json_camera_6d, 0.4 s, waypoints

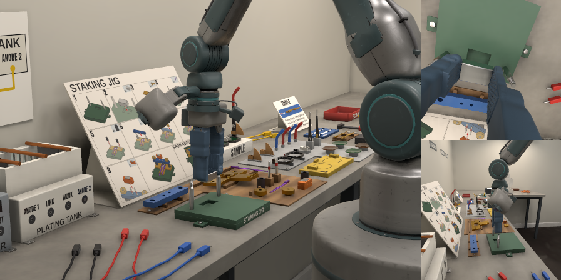R -17 71 1456, -2 99 15, -52 11 -85, 39. Base. Camera 454, -1 -98 -21
{"arm": {"position": [-0.017, 0.071, 1.456], "rotation": [0.856, 0.094, -0.508, -0.516, 0.113, -0.849], "gripper": 0.039}, "base": [0.000, 0.000, 0.000]}

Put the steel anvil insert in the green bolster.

{"arm": {"position": [-0.016, 0.077, 1.458], "rotation": [0.857, 0.097, -0.506, -0.514, 0.112, -0.850], "gripper": 0.000}, "base": [0.000, 0.000, 0.000]}
